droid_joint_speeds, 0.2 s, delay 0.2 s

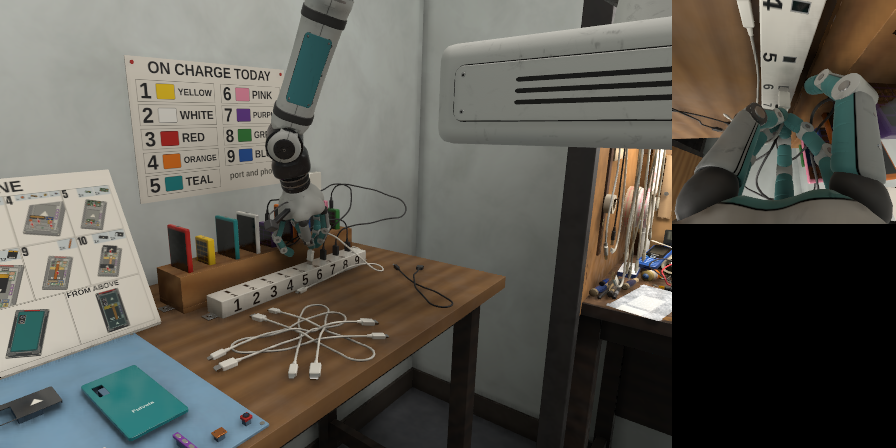R joints 2 62 89 -52 29 90, 656 -119 85, 14 -39 -91, 67 -64 38, 0, tips 0 -6 144, 48 -16 147, 5 6 143, -6 10 147, -9 -1 147. Torso joints 851. Base. Camera -32 560 354, 65 -72 -23, -74 -67 -1

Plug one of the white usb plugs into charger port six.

[-0.03, 0.06, -0.05, 0.00, 0.01, 0.03, 1.00, 0.000, 0.000, 0.000, 0.000, 0.000, 0.000, 0.000, 0.000, 0.000, 0.000, 0.000, 0.000, 0.000, 0.000, 0.000, -0.001, 0.000, 0.000, 0.00]
